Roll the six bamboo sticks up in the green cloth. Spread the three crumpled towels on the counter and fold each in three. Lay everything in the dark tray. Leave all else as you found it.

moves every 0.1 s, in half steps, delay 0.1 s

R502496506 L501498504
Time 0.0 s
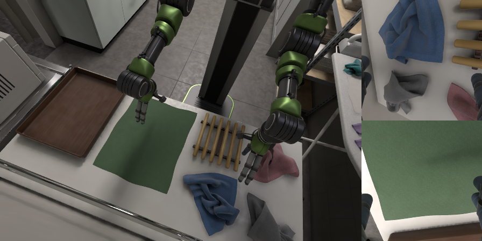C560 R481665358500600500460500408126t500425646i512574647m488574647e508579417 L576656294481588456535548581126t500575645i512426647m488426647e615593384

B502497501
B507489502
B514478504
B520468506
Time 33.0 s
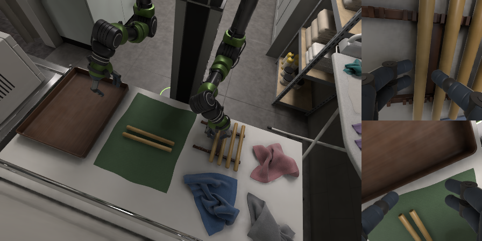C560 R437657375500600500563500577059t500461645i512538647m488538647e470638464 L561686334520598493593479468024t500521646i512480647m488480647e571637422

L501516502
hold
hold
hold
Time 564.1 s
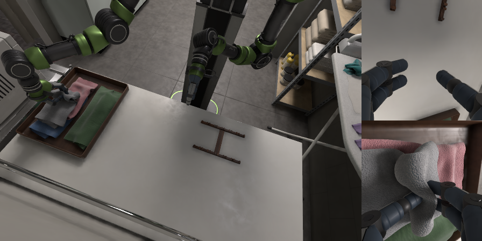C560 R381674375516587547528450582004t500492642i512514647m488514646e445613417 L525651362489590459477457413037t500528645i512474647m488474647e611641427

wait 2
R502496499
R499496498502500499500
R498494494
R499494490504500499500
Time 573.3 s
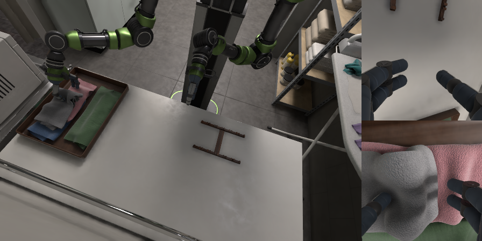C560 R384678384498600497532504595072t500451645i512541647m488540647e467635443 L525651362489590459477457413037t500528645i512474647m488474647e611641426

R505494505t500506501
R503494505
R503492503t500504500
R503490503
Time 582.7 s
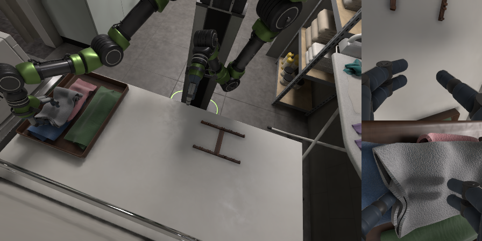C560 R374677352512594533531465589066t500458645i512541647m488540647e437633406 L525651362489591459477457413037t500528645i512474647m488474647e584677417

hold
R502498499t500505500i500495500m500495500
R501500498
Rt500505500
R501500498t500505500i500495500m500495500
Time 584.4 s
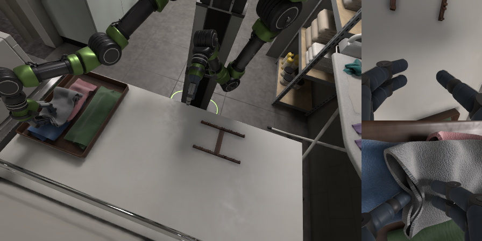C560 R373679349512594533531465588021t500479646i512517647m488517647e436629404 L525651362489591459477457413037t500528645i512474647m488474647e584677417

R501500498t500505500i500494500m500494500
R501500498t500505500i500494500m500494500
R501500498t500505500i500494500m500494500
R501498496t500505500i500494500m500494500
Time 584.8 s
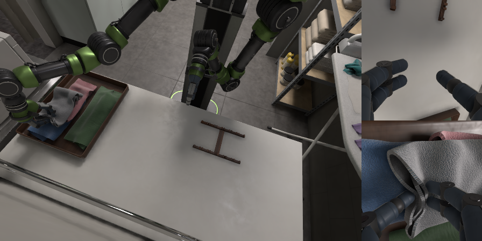C560 R373679348512594533531465588011t500483646i512512647m488511647e436628404 L525651362489591459477457413037t500528645i512474647m488474647e584677417

Rt500506500i500494500m500494500
Rt500506499i500494499m500494499
Rt500507499i500493499m500493499
R503498503t500502499i500492499m500492499
hold
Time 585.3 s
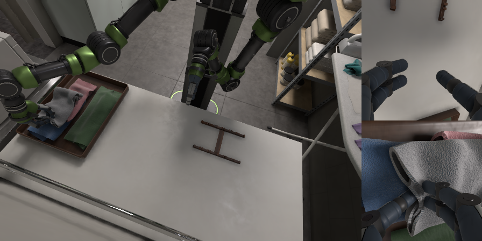C560 R372679348512594533531465589005t500485647i512508648m488507648e436627403 L525651362489591459477457413037t500528645i512474647m488474647e584677417

Rt500507498i500495498m500495498
Rt500515494i500492495m500492495
Rt500521491i500488493m500488493
Rt500521491i500486493m500486493
hold
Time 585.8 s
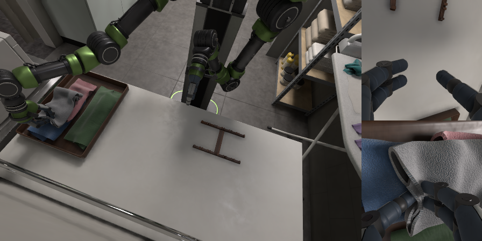C560 R372679348512594533531465589003t500486646i512506647m488506647e436627403 L525651362489591459477457413037t500528645i512474647m488474647e584677417

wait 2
R502496499498500501500
R501494498
R501490496496500501500
R500488492497500503500
R497488488493500504500
R496488486491500505500
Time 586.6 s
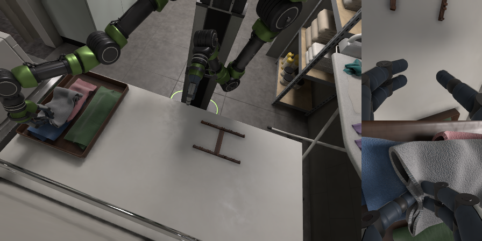C560 R372678347511594531531467589003t500486646i512506647m488506647e436627403 L525651362489591459477457413037t500528645i512474647m488474647e584677417

R496488485488500503500
R497490482488500503500
R497492482488500503500
R495492481487500506500
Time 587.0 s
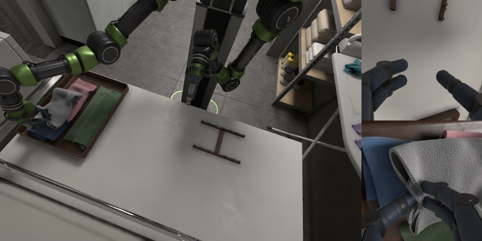C560 R371677343509597524532474591003t500486646i512506647m488506647e435627403 L525651362489591459477457413037t500528645i512474647m488474647e584677417

R495494481487500506500
R495494481485500506500
R497496482487500506500
R497498482487500506500
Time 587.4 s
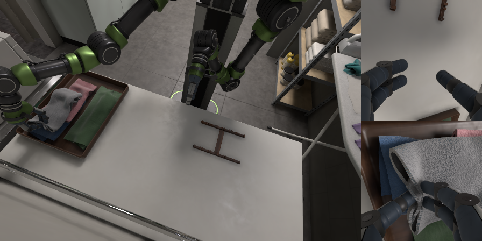C560 R369676339506599516533483593003t500486646i512506647m488506647e436629404 L525651362489591459477457413037t500528645i512474647m488474647e584677417

R497498480487500506500
R497500482486500504500
R496502485488500503500
R496504486490500503500
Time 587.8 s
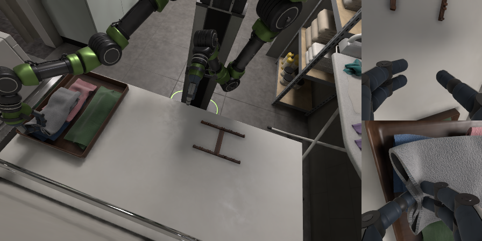C560 R368676336504599509533490594003t500486646i512506647m488506647e436630405 L525651362489591459477457413037t500528645i512474647m488474647e584677417

R499502490493500504500
R500500494
R501500498496500501500
R502498499
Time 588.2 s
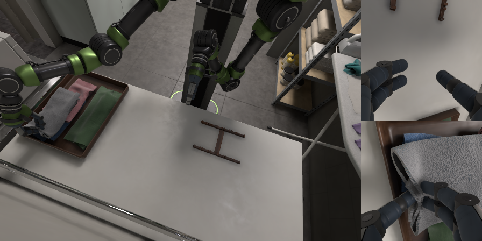C560 R367677334502600505533494594003t500486647i512506647m488505647e437630405 L525651362489591459477457413037t500528645i512474647m488474647e584677417

hold
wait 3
R503498503
R503500505502500499500
R506502507506500498500
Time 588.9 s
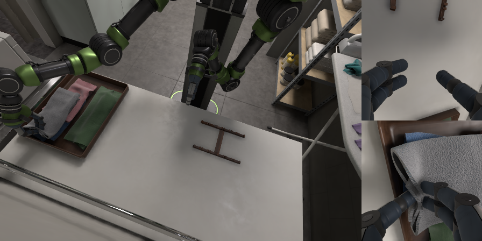C560 R367677334502600505533495594003t500486647i512506647m488505647e436631405 L525651362489591459477457413037t500528645i512474647m488474647e584677417

R506502509508500498500
R507504511512500497500
R506506513514500496500
R506506513515500496500
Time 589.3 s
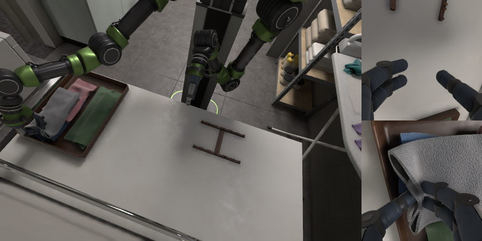C560 R368679335504599510533489594003t500486646i512506647m488505647e436628404 L525651362489591459477457413037t500528645i512474647m488474647e584677417

R508506514515500496500
R508506514514500496500
R507504512511500495500
R505502511509500495500
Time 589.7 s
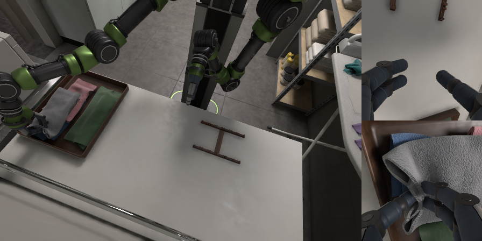C560 R369680337507598519532480592003t500486646i512506647m488506647e435623402 L525651362489591459477457413037t500528645i512474647m488474647e584677417

R504500507508500498500
hold
hold
hold
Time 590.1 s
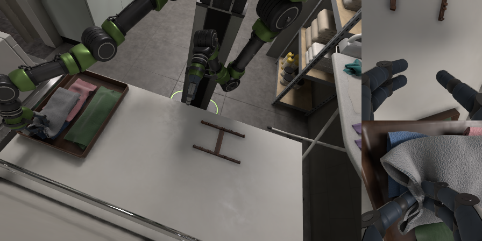C560 R369681338508597523532475592003t500486646i512506647m488506647e434620401 L525651362489591459477457413037t500528645i512474647m488474647e584677417

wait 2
Rt500517492i500488494m500488494
R502498499498500501500t500505496i500500497m500500497
Rt500489499i500517500m500518500
R501496498t500481500i500524500m500524500
R501496498498500501500t500479501i500525500m500526500
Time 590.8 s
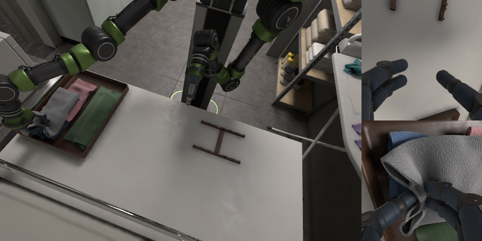C560 R369681338508597523532476592022t500479645i512518647m488518647e434620401 L525651362489591459477457413037t500528645i512474647m488474647e584677417

R501496496496500501500t500487500i500515499m500516499
R501496496t500495499m500507499
R501496498496500501500i500501500m500501500
R501494498496500501500t500501500
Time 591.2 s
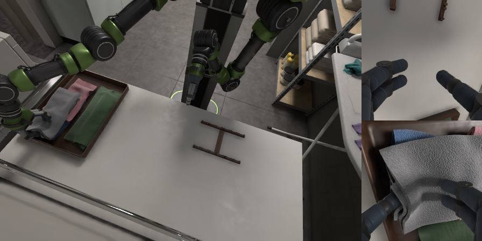C560 R368680337508598520532478592049t500466645i512532646m488533646e434619400 L525651362489591459477457413037t500528645i512474647m488474647e584677417

R503496497497500503500t500503500i500498500m500498500
R501496498497500503500t500508499i500495499m500495499
R503496497t500511498i500492499m500492499
R501494498496500501500t500507499i500494499m500494499
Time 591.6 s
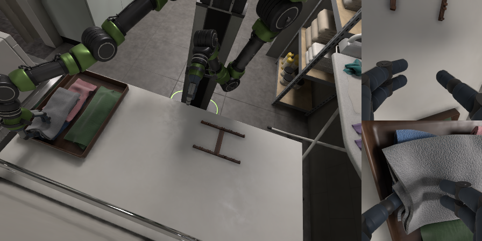C560 R368680336507598519532480593036t500474644i512527646m488527646e434621401 L525651362489591459477457413037t500528645i512474647m488474647e584677417

R501492498496500501500i500496500m500496500
R501492498494500502500t500491502i500506501m500506501
R501492498
R502494499496500501500m500506501
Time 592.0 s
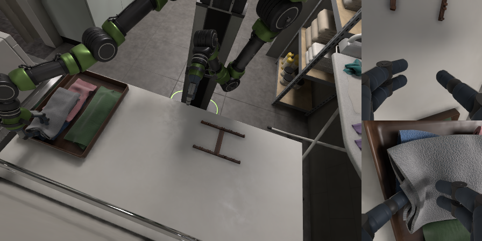C560 R368680335506598516532483593042t500470645i512529646m488529646e434622401 L525651362489591459477457413037t500528645i512474647m488474647e584677417

R502494499496500501500t500497500
R501494498
R501490496497500503500
R500484494493500504500
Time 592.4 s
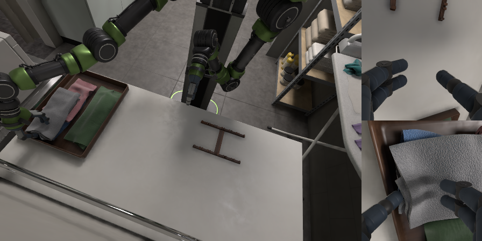C560 R367679334506599514532485593048t500467645i512532647m488532647e434622401 L525651362489591459477457413037t500528645i512474647m488474647e584677417

R502478491491500505500
R501472496488500503500
R501466498486500504500
R505464503486500504500
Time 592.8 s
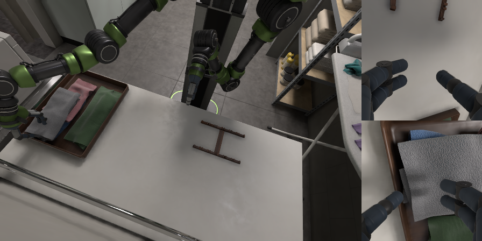C560 R367675333503600508533492594048t500467645i512532647m488532647e435626403 L525651362489591459477458413037t500528645i512474647m488474647e584677417

R505462503489500505500
R505462505489500505500
R505460505490500503500
R508462508490500503500
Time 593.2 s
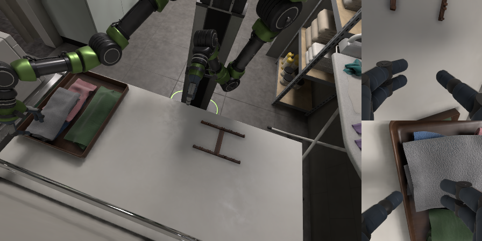C560 R367669333500600501533499594048t500467645i512532647m488532647e436631405 L525651362489591459477458413037t500528645i512474647m488474647e584677417

R507462512492500502500
R510466516492500502500
R509468518492500502500
R511472520
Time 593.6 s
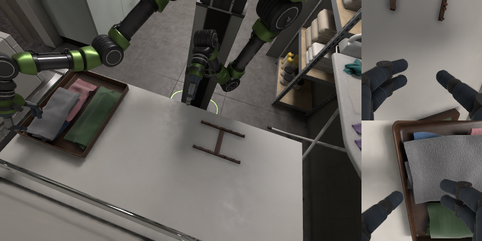C560 R369662335499600495533505594048t500467645i512532647m488532647e437635408 L525651362489591459477458413037t500528645i512474647m488474647e584677417

R510474520497500503500
R509482516
R507486511498500501500
hold
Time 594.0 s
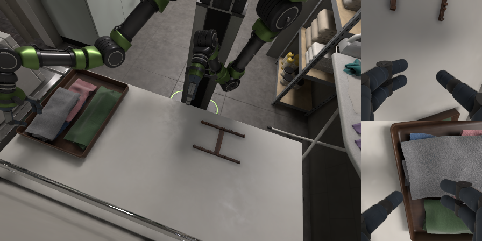C560 R369659338498600494533506594048t500467645i512532647m488532647e438637409 L525651362489591459477457413037t500528645i512474647m488474647e584677417

hold
hold
R505492509498500501500
R509486518497500503500
R513476534493500504500
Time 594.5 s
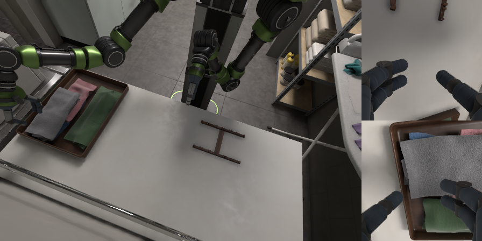C560 R370659338498600493533507594048t500467645i512532647m488532647e438638410 L525651362489591459477458413037t500528645i512474647m488474647e584677417

R519466547489500505500
R523460562485500504500
R528458573485500504500
R532460581485500504500
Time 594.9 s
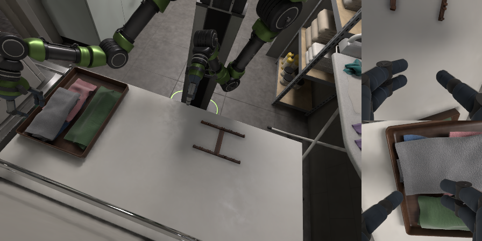C560 R373653347495599486532515593048t500467645i512532647m488532647e441646417 L525651362489591459477458413037t500528645i512474647m488474647e584677417

R533464584486500504500
R533468584488500503500
R533472584490500503500
R533474586490500503500
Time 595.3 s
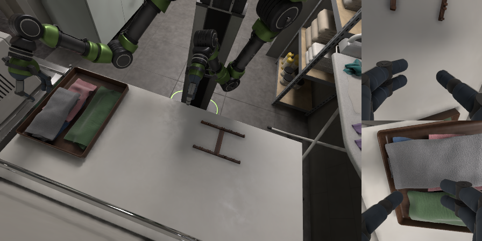C560 R378646363492597477532525591048t500467645i512532647m488532647e443654426 L525651362489591459477458413037t500528645i512474647m488474647e584677417

R535478586492500502500
R534482580492500502500
R531486568494500502500
R522490552
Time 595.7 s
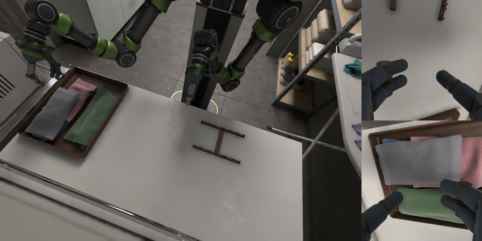C560 R383643375490596472532530590048t500467645i512532647m488532647e446660434 L525651362489591459477458413037t500528645i512474647m488474647e584677417

R516494535
R510496520500500500500
hold
hold
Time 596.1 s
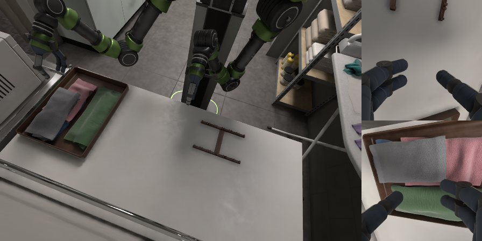C560 R386643381490595471532531590048t500467645i512532647m488532647e447661437 L525651362489591459477458413037t500528645i512474647m488474647e584677417

hold
R502496501 L504498501
R502490501e498492501 L504492501e500494500
R502478501e500480500 L502480501e500482500
R502464501e500466500 L502464501e500466500
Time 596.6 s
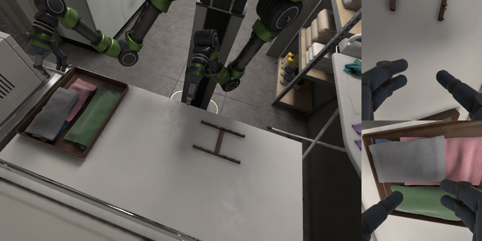C560 R386641381490595471532531590048t500467645i512532647m488532647e447660437 L525649362489591459477457413037t500528645i512474647m488474647e584676417

R502450501e498452499 L502450501e496454499
R502438501e493444498 L502438501e489448497
R502436501e493444498 L502438501e489446497
R502440501e495446497 L502442501e493448498
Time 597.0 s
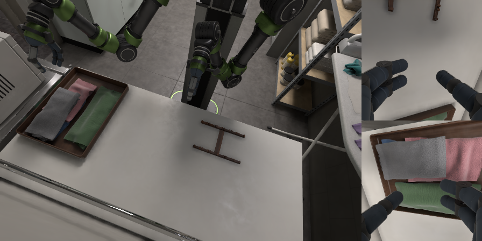C560 R386630381490595471532531590048t500467645i512532647m488532647e446651436 L525638362489591459477457413037t500528645i512474647m488474647e582667417

R502446501e498448499 L502448501e498450499
R504446501e500450500 L502448501e500450500
R504446501e500448500 L502448501e500448500
R504448501e502448499 L502450501e502448499
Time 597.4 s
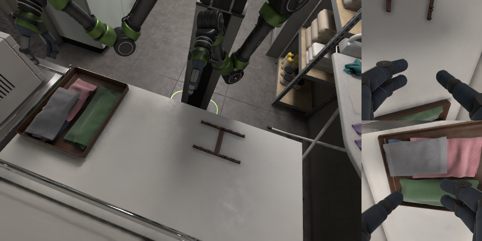C560 R386622381490595471532531590048t500467645i512532647m488532647e446642436 L525630362489591459477457413037t500528645i512474647m488474647e582658417

R502446501e500448500 L504448501e500448500
R502448501e500450500 L504450501e502450499
R502446501e500448500 L502448501e498450499
R502450501e500450500 L502450501e500450500
